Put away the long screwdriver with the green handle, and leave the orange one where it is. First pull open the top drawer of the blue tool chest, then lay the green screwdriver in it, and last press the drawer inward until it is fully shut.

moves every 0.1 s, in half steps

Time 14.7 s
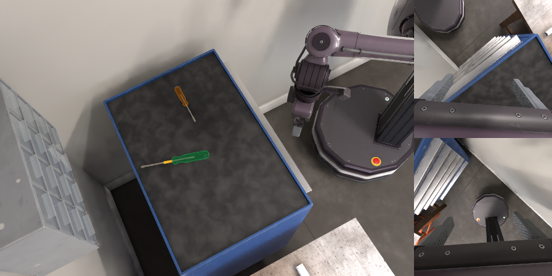C566 R558734482500600500532500595110e628676514 L545748372500600500468500405110e621680370

R504500501 L503498502
hold
L502500501499502502500e498496506
L499504504499504504500e501494506
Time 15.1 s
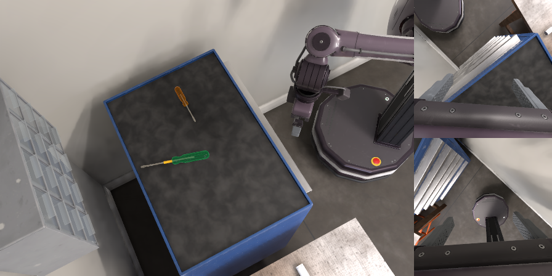C566 R558734481500600500532500595110e628676514 L545748372499600500467499406110e621679371

L497506508499504504500e502498504
R505500504 L496510509499508504500e500502497
L493514510500510507496e501508488
L490518513500512510500
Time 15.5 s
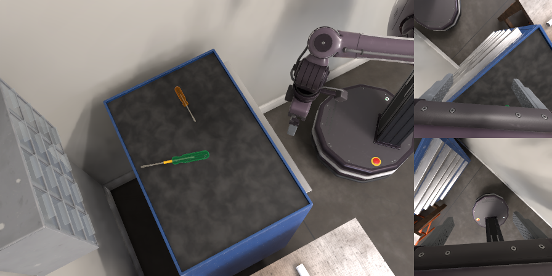C566 R558734482500600500532500595110e628676514 L543751374495600499461498408110e622680370

L490520517500514513494
L486522522499516514500
L482526524501518516500
L478528529501522518500
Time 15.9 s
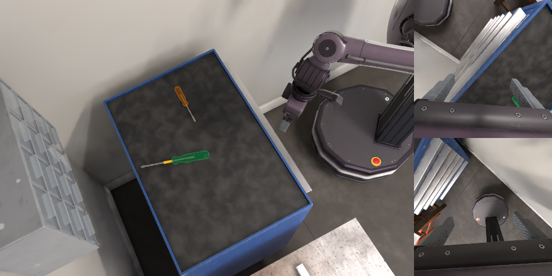C566 R559734482500600500532500595110e628676514 L538757379484599501450493414104e624684364

L477530530500524520495
L476532532500524520500
L475534534500524523500
L475536534499524524500
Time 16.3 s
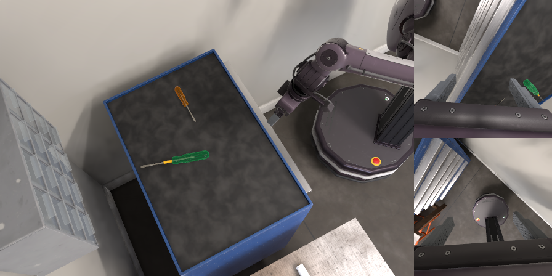C566 R558734482500600500532500595110e628676514 L532765386468595505436483425099e625692358

L476534535499524524495
L476536535500524523500
L476538535499522524497
L479540534499522524500
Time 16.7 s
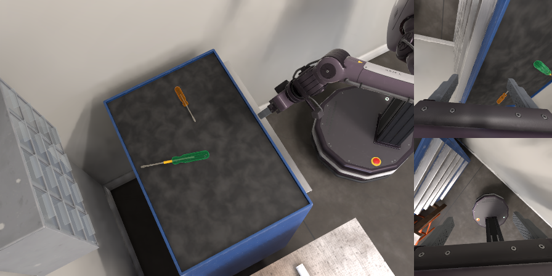C566 R558734482500600500532500595110e628676514 L526774393453588512428470437091e625699352

L481540536499522524500
L482538537498520526500e493522490
L484536538498520526495
L487536540499522527500
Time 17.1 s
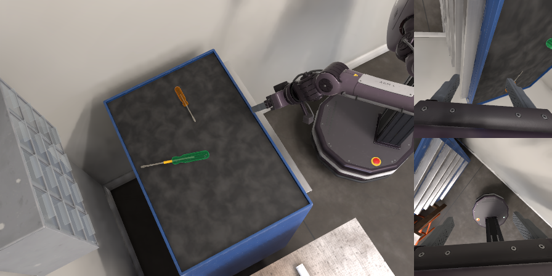C566 R558734482500600500532500595110e628676514 L521783401440577520426455450086e624705350

L489532542499520527497
L491530541498518529500
L496528542498518529500
L499524542497518530500
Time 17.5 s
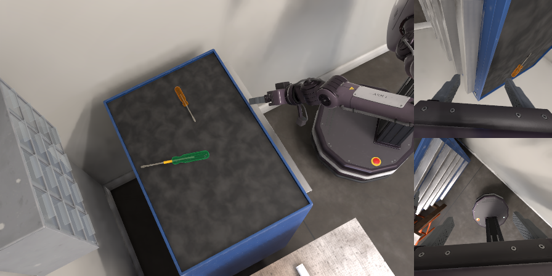C566 R558734482500600500532500595110e628676514 L519790411428563528431439461083e621710348

L501522541497516530495
L503520540494512531500
L503518540494510531497
L505516536494506531500
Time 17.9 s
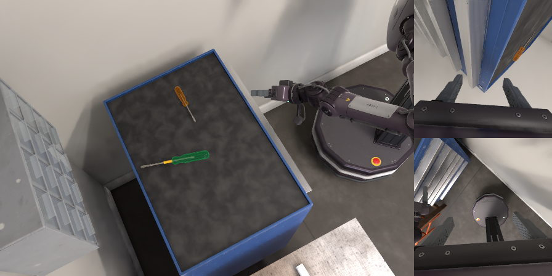C566 R558734482500600500532500595110e628676514 L519795419418547533444423470075e616718346

L504514531493504530500
L505514526489502527500
L506516522487498528495
L504518518487494528500
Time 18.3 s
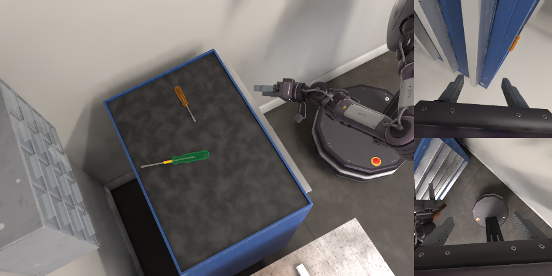C566 R558734482500600500532500595110e628676514 L520799424410531530461411477070e609732345

L504520515486492525500
L504520511483490522500
L504520508483488522496
L502518504484486521500
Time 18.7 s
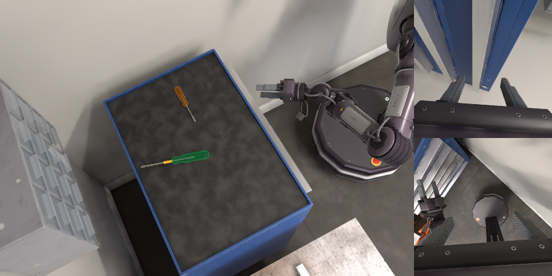C566 R558734482500600500532500595110e628676514 L520804426404519519478403486066e605753349

L503516502484486518500
L503514502485488516500
L505514504488488516497
L505510506489490514500
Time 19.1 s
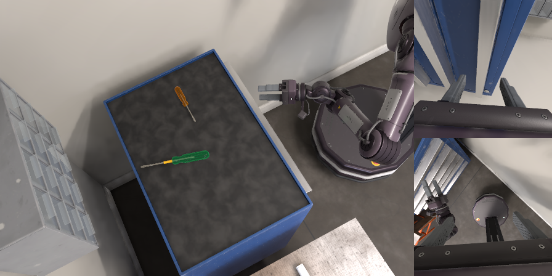C566 R558734482500600500532500595110e628676514 L520808427401508509491401494063e604770355

L504508505490492513500
L504506505493492510500e510542523
L505504506494494508500
L505502504497496508500e512526514
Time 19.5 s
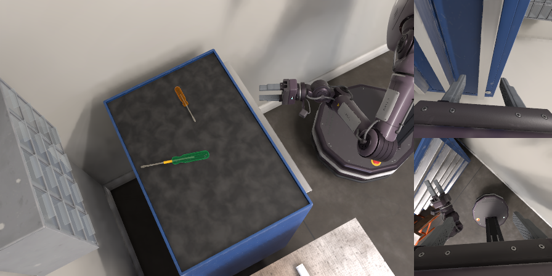C566 R559734482500600500532500595110e628676514 L521810428400501504498400500063e606779360

L503498502498498506500
hold
hold
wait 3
L505496504
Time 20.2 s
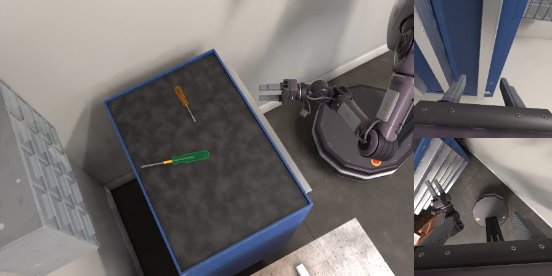C566 R558734482500600500532500595110e628676514 L521810428400500503500400500063e607781361

hold
hold
L502498501500500500497e506504499
L496500502e507506500
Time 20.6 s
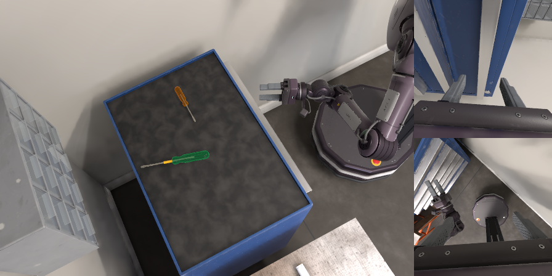C566 R559734482500600500532500595110e628676514 L521809428400500503500400500063e607782361

L489500502e506506502
L479498502e505508504
L470496503500500500491e505510506
L466496502
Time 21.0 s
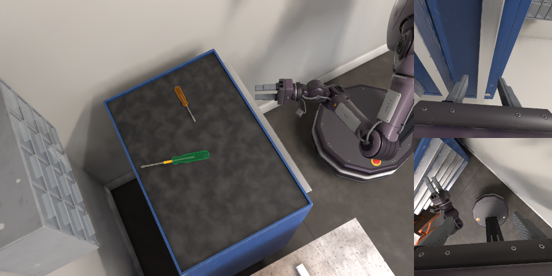C566 R558734482500600500532500595110e628676514 L516809428400500503500400500053e609784362

L467498500500500500496
L467498500
L468496503
L476496502
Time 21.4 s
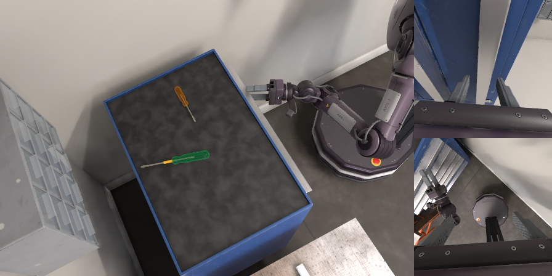C566 R558734482500600500532500595110e628676514 L508809429400500503500400500049e607784364

L484496501
hold
hold
L503498502500500500460
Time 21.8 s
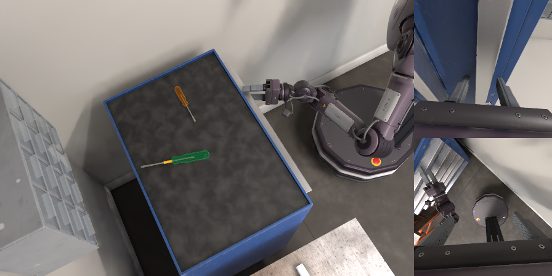C566 R559734482500600500532500595110e628676514 L506809429400500503500400500049e606784364

L502498501500500500460
L502498501500500500460
hold
L503498502500500500460
L503498502500500500468
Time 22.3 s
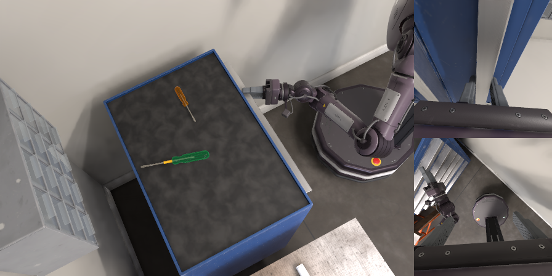C566 R558734482500600500532500595110e628676514 L505809429400500503500400500024e606784364

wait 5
L505498504
L509498504
L512498507
L518498509
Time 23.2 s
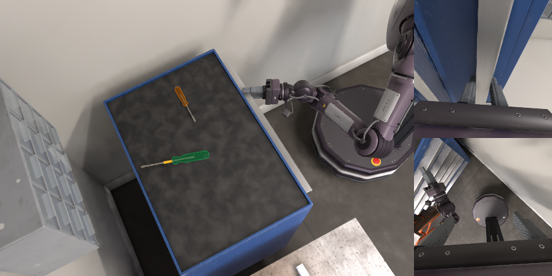C566 R558734481500600500532500595110e628676514 L506809429400500503500400500024e606784364

R506498502 L525498514
L531498516
L537498518
L540498520
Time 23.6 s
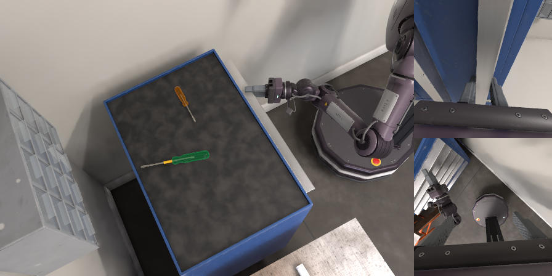C566 R558734481500600500532500595110e628675515 L509809430400500502500400500024e607786365

L540498520
L537498521
L534500518
L537500518e527522508
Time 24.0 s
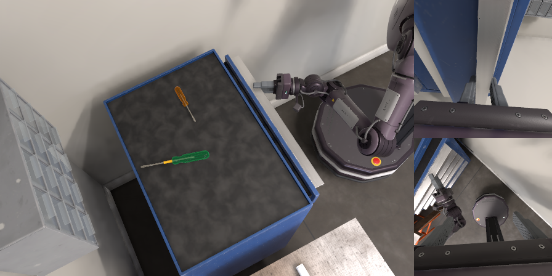C566 R559734481500600500532500595110e628676514 L516809434400500502500400500024e609788366

L540500520e539528512
R508498503 L545498524e540526513
R508498503 L545498524e539526515
L542498524e541526516
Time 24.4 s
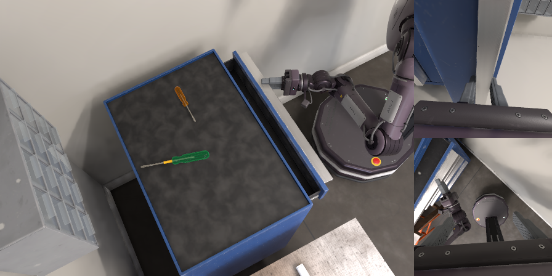C566 R558734482500600500532500595110e628676514 L524809438400500502500400500024e618794369

L542498524e542524517
L542498524e544522518
L540498523e546520519
L540498523e546516519
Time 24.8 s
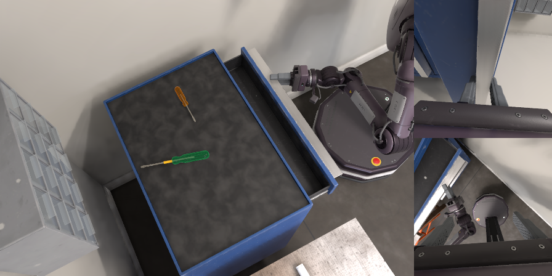C566 R558734481500600500532500595110e628676514 L532809442400500502500400500024e628799373

L542500524e537512518
L542500524e537512518
L540500523e543512520
L539500522e538510516
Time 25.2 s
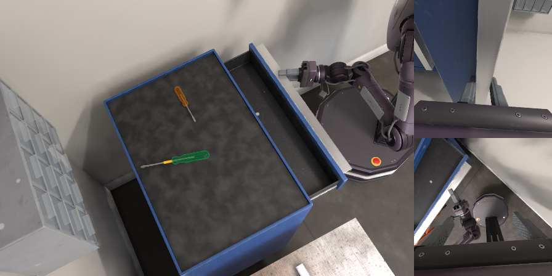C566 R558734482500600500532500595110e628676514 L540809446400500502500400500024e637802377

L537500521e538506516
L533500520e540504517
L531500519e532504514
L530500517
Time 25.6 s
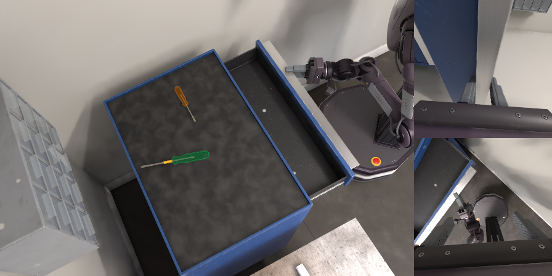C566 R558734482500600500532500595110e628676514 L547809449400500502500400500024e645803381

L526500515
L522500514
L520500513e523500510
L519500512e529498512
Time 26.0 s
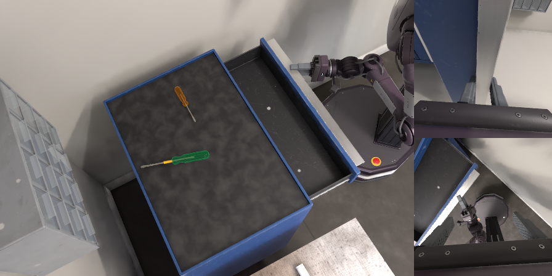C566 R558734481500600500532500595110e628676514 L551809451400500502500400500024e648803383

L517500510e523498510
L513500510e514500505
L510500507
hold
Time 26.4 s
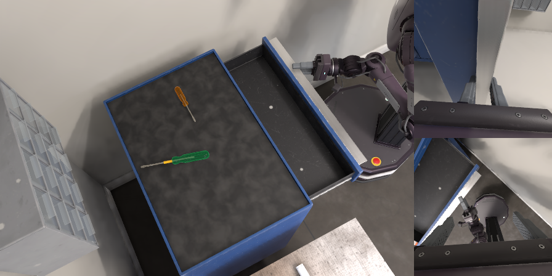C566 R558734482500600500532500595110e628676514 L553809452400500502500400500024e652803384

L505500506
hold
hold
L505500506500502500534
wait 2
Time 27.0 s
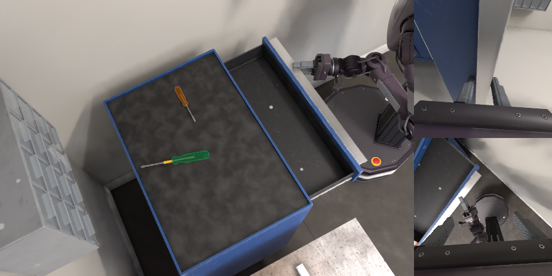C566 R559734482500600500532500595110e628676514 L553809453400500503500400500037e652803384

hold
hold
hold
L508498503
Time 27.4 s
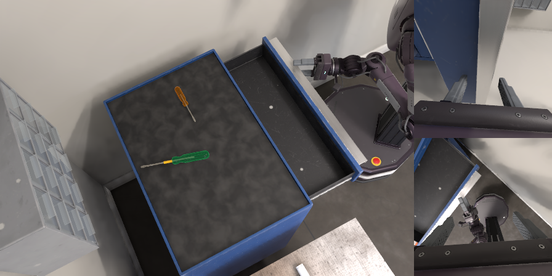C566 R558734482500600500532500595110e628676513 L553809453400500503500400500058e652803384

L517498508
L528498513
L535500517
L535500517
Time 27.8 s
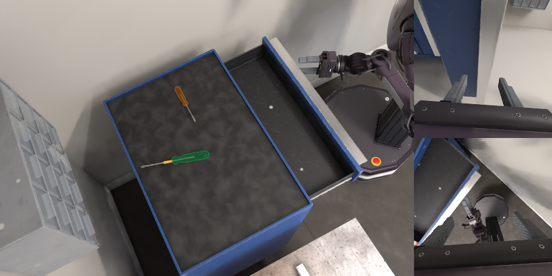C566 R559734482500600500532500595110e628676513 L559810456400500503500400500058e655803385

L530498513e525498514
L520496510e523498512
L509498504
hold
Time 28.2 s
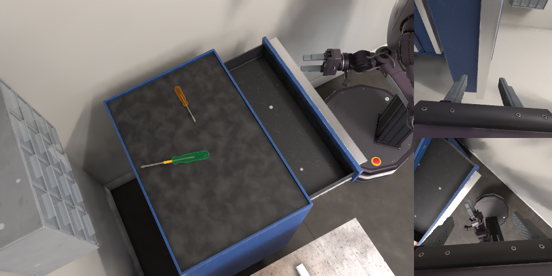C566 R559734482500600500532500595110e628676513 L563809457400500503500400500058e659802387

hold
hold
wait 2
R503490502e498492503 L502490501e499492502
R503476502e498476503 L502474501e499478502
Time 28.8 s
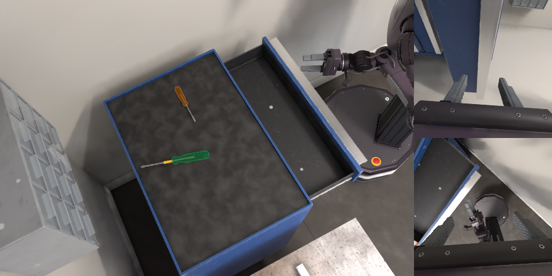C566 R558733482500600500532500595110e628675513 L562809457400500503500400500058e659802387

R504462501e498464499 L504460501e499464502
R504450501e503460490 L504452501e499460502
R504448501e504458485 L503450500e499460502
R502454501e502460491 L502452501e500460503
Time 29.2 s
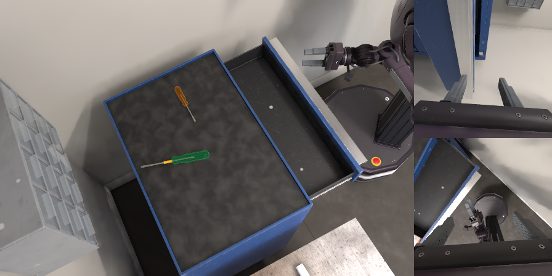C566 R559723482500600500532500595110e629666512 L563798457400500503500400500058e659793387

R502458501e500460497 L502456501e500460503
R502458504e497462500 L502458501e499462502
R503460502e496462502 L503460502e499462502
R503460502e496462502 L503460502e499462502
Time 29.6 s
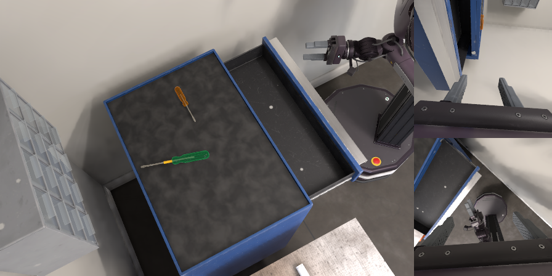C566 R558714482500600500532500595110e629657511 L562789457400500503500400500058e659784387

R504466501e494462508 L503466500e499462502
R504478501e491468516 L503476500e499468502
hold
hold
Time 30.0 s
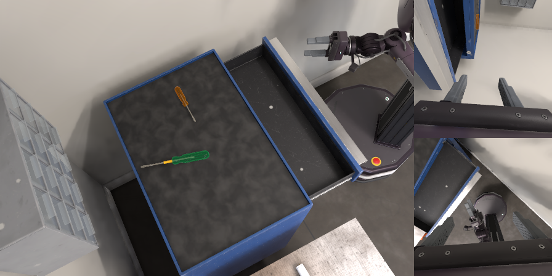C566 R559709482500600500532500595110e628651514 L563784457400500503500400500058e659777387

hold
hold
hold
L500498500498500499500
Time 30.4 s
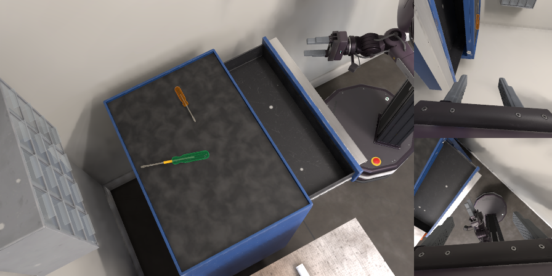C566 R559709482500600500532500595110e628651514 L562784457400500503500400500058e659777387

R503498502 L496498499
L489498494494498498500
L483496490491498496500
L475494486489500494500
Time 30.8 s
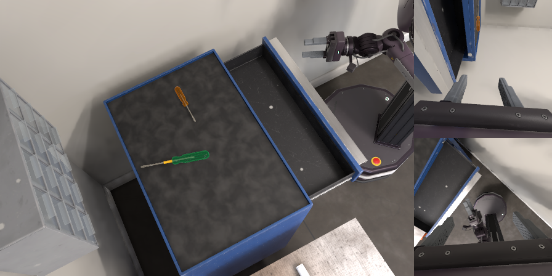C566 R558709482500600500532500595110e628651513 L560784456400503502498400504058e658778387

L470492483486500495500
L465494476485498494500
L457494470483498490500
L448492466478500489500
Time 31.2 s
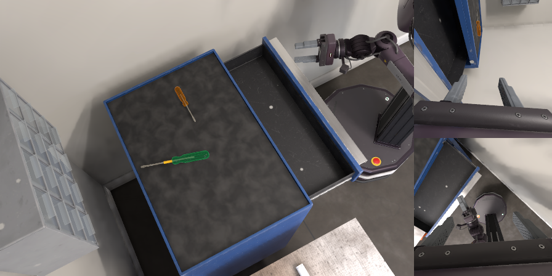C566 R558709482500600500532500595110e628651513 L551783450400509501492402516058e653778384

L445490461477500488503
L441488453475500486500
L438486446474502485500
L437486445474502485500
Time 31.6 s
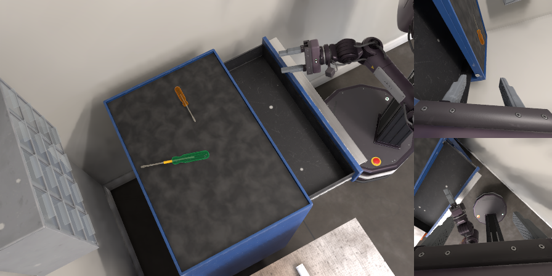C566 R558709482500600500532500595110e628651513 L537781439402519499482408535061e644777378

L438486443475502484500
L439486441475504484500
L441486443475504484500
L442486441476504485500
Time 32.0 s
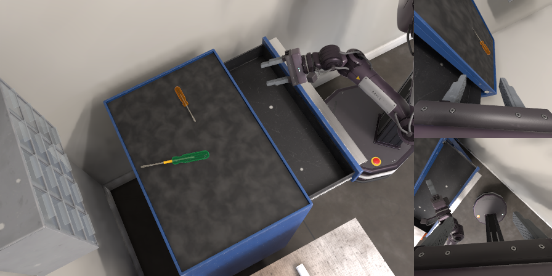C566 R558709482500600500532500595110e628651514 L522778426405531496472420552061e634771368

L442486441476506485500
L445490441475506484500
L445492436475508484500
L447492437476508485500
